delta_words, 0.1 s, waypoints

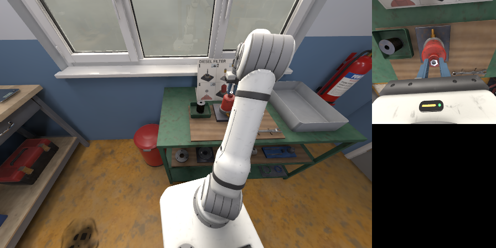R 278 445 644, 1 100 1, 100 -1 6, 25. Camera 640, 0 76 65, 100 0 0

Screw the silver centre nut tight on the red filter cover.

R up 1 ccw 19
